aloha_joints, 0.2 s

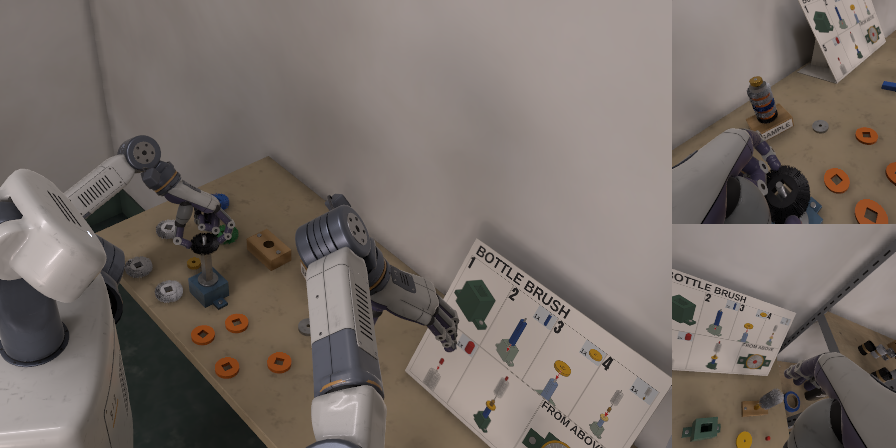R joints 111 11 -81 96 -106 97 -97, 518 59 1214, 0 0 -100, 100 0 0, 96, tips 15 -12 123, 21 106 124, 4 106 125, -13 107 122, -28 104 102. L joints -46 37 70 101 96 -83 -23, 234 572 939, 5 -42 -90, -99 -10 0, 33, tips 15 -14 111, 16 -79 111, 6 -45 62, -10 -42 56, -22 -42 51. Torso joints 725. Base. Camera 299 -742 2116, 11 75 -65, 99 -12 3
[-0.797, 0.649, 1.215, 1.764, 1.679, -1.447, -0.395, 0.34, 0.015, -0.014, 0.111, 0.016, -0.079, 0.111, 0.006, -0.045, 0.062, -0.010, -0.042, 0.056, -0.022, -0.042, 0.051, 1.930, 0.190, -1.421, 1.670, -1.843, 1.689, -1.698, 1.00, 0.015, -0.012, 0.123, 0.021, 0.106, 0.124, 0.004, 0.106, 0.125, -0.013, 0.107, 0.122, -0.028, 0.104, 0.102, 0.725, 0.000, 0.000, 0.000]

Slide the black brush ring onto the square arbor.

[-0.782, 0.632, 1.178, 1.744, 1.660, -1.425, -0.429, 0.18, 0.015, -0.021, 0.110, 0.016, -0.072, 0.110, 0.006, -0.045, 0.062, -0.011, -0.042, 0.057, -0.022, -0.042, 0.051, 1.930, 0.190, -1.421, 1.670, -1.843, 1.689, -1.698, 1.00, 0.015, -0.012, 0.123, 0.021, 0.106, 0.124, 0.004, 0.106, 0.125, -0.013, 0.107, 0.122, -0.028, 0.104, 0.102, 0.725, 0.000, 0.000, 0.000]
